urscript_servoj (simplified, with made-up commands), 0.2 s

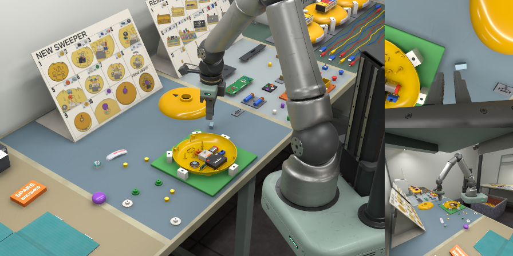R joints 84 26 7 118 -5 36 -40, 133 -434 69, 0 0 -100, -55 -84 -1, 15. Torso joints 486. Base. Camera 764 989 1112, -30 -76 -58, -93 37 0
servoj([1.4726, 0.4612, 0.1304, 2.0540, -0.0887, 0.6353, -0.7043])
rq_move(220)
set_torso([0.486])
set_base([0.000, 0.000, 0.0000])

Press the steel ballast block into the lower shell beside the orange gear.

servoj([1.5294, 0.5025, 0.1600, 2.0136, -0.1293, 0.6317, -0.7835])
set_base([0.000, 0.000, 0.0001])
